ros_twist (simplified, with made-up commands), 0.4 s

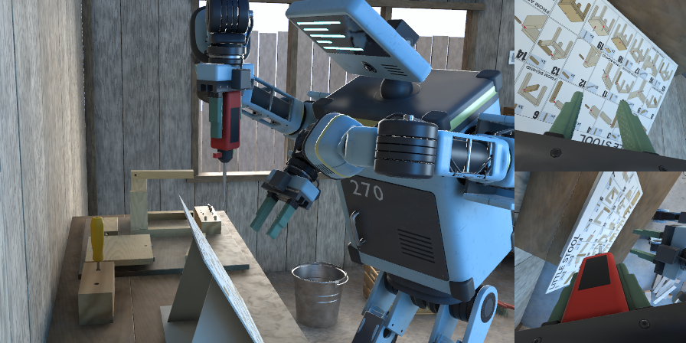R 518 -65 1237, 0 -1 -100, -97 -23 1, 42. L 416 -61 1030, 64 -5 -76, 6 100 -1, 44. Base. Camera 1238 838 1405, -65 -73 -21, -75 66 2

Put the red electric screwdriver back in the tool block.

right_twist: {linear: {x: 0.016, y: -0.040, z: 0.008}, angular: {x: 0.00, y: 0.00, z: -0.35}}
right_gripper: {position: 0.030}
left_twist: {linear: {x: 0.000, y: 0.000, z: 0.000}, angular: {x: 0.00, y: 0.00, z: 0.00}}
left_gripper: {position: 0.044}
cmd_vel: {linear: {x: 0.000, y: 0.000}, angular: {z: 0.006}}
